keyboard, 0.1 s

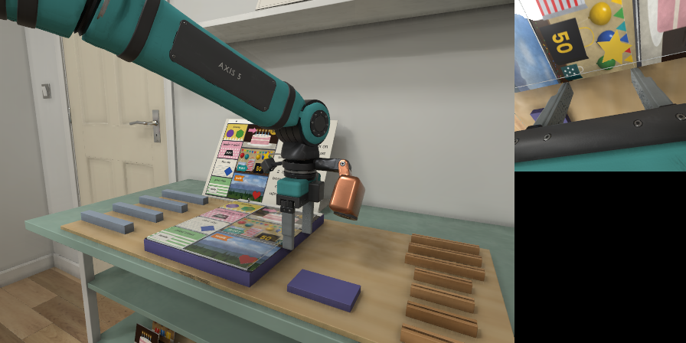R 83 242 586, 0 100 0, 52 0 86, 82. Camera 288, 0 19 98, 100 0 0

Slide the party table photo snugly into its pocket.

> a2 r14 w2
